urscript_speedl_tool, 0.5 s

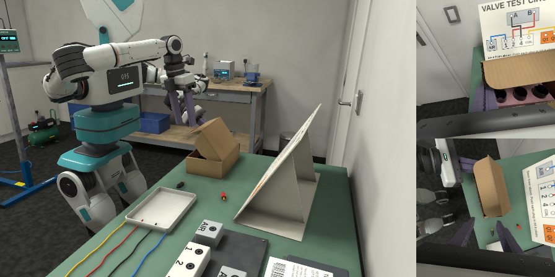R -78 281 972, 16 99 4, 71 -9 -70, 62. L 51 388 1130, 79 52 -33, -39 2 -92, 2. Base. Camera 479, 0 33 94, 100 0 0

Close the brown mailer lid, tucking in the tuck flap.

speedl(in_tool([0.095, 0.028, -0.029, 0.20, -0.20, -0.58]), a=5) # right
rq_move(131) # right
speedl(in_tool([0.000, 0.000, 0.000, 0.00, 0.00, 0.00]), a=5) # left
rq_move(255) # left
set_base([0.000, 0.000, 0.000])
